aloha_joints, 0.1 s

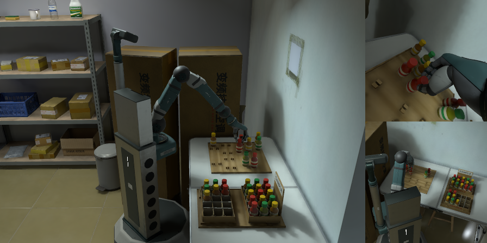R joints 34 22 118 3 0, 506 -287 98, 0 0 -100, 83 -56 0, 22, tips 15 25 124, 21 63 126, 4 61 125. Torso joints 468. Base. Camera -965 -1462 1063, 59 70 -41, 76 -65 -2
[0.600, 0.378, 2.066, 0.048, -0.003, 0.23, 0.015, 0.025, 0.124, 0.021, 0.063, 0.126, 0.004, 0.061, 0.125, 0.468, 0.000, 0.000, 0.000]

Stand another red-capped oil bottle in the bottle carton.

[0.600, 0.378, 2.066, 0.047, -0.003, 0.05, 0.016, 0.035, 0.122, 0.021, 0.056, 0.124, 0.004, 0.060, 0.124, 0.468, 0.000, 0.000, 0.000]
